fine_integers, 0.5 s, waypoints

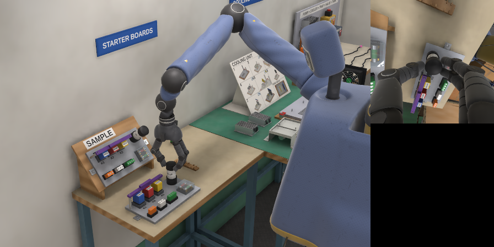R 615 115 99, -4 -1 -100, -98 -19 4, 36, tips 0 -29 175, 15 30 178, -15 30 177. Camera -343 1392 1069, 51 -74 -45, -83 -56 -1
61479,11530,9904,23960,-19813,-320,3616,0,-2908,17479,1517,2964,17767,-1517,2953,17706

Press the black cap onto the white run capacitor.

61039,11579,16079,23962,-19815,-320,4138,0,-3312,17479,1517,3464,17767,-1517,3362,17706
